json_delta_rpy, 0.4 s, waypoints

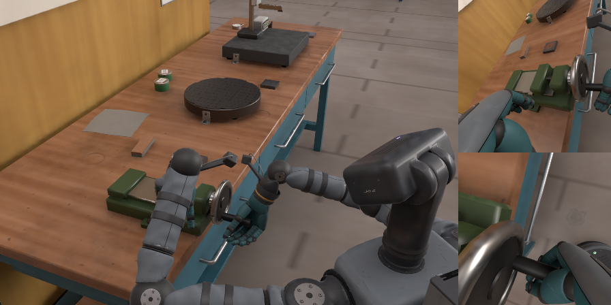R 471 172 887, -21 87 -44, 36 -35 -87, 0, tips 15 41 125, 21 54 126, 4 51 126, -13 52 122, -28 55 109. L 437 299 1037, 0 0 -100, -100 0 0, 96, tips 15 12 123, 21 -106 124, 4 -106 125, -13 -107 122, -28 -104 102. Camera -383 515 1711, 79 -32 -52, -38 -93 0

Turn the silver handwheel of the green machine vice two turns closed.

{"right": {"position": {"x": -14.0, "y": 13.6, "z": -2.6}, "rotation": {"roll": 0.0, "pitch": 0.0, "yaw": -0.1}, "thumb": {"thumb_x": 3.4, "thumb_y": 30.5, "thumb_z": -15.0}, "index": {"index_x": -1.0, "index_y": -16.0, "index_z": -7.2}, "middle": {"middle_x": 0.9, "middle_y": -8.5, "middle_z": -4.8}, "ring": {"ring_x": 0.0, "ring_y": -0.5, "ring_z": -0.1}, "little": {"little_x": 0.1, "little_y": -1.5, "little_z": 0.0}}, "left": {"position": {"x": 0.1, "y": 0.0, "z": 0.0}}}
